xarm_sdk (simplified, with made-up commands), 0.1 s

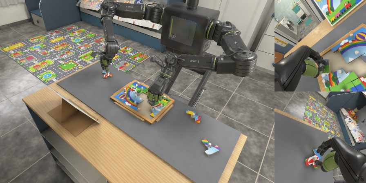R 430 -327 61, 0 1 -100, -40 -92 -1, 23, tips 15 28 124, 24 66 125, 7 65 125, -10 40 66, -21 39 59. L 488 93 84, 1 -1 -100, -100 3 -1, 5, tips 15 -36 124, 24 -56 125, 6 -56 126, -10 -40 64, -21 -39 57. Base. Camera 1093 454 732, -60 -47 -65, -63 78 3
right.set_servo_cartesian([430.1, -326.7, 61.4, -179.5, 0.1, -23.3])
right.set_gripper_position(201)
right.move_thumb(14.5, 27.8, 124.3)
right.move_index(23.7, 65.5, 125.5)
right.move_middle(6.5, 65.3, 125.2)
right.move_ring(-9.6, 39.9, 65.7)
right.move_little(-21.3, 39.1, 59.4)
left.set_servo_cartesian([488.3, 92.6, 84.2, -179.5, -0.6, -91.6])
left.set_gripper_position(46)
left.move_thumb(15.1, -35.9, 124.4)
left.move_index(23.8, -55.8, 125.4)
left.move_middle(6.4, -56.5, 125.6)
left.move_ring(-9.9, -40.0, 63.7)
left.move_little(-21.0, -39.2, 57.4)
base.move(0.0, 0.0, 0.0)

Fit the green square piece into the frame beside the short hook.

right.set_servo_cartesian([430.3, -327.0, 60.5, -179.6, 0.1, -23.5])
right.set_gripper_position(203)
right.move_thumb(14.5, 27.9, 124.3)
right.move_index(23.5, 66.0, 125.2)
right.move_middle(6.5, 65.8, 125.3)
right.move_ring(-9.6, 39.8, 65.6)
right.move_little(-20.9, 39.1, 58.7)
left.set_servo_cartesian([465.4, 45.0, 82.2, -179.6, -0.6, -81.6])
left.set_gripper_position(0)
left.move_thumb(15.2, -39.5, 123.7)
left.move_index(23.3, -54.6, 124.8)
left.move_middle(6.3, -54.4, 124.7)
left.move_ring(-10.0, -40.1, 64.3)
left.move_little(-20.6, -39.2, 57.4)
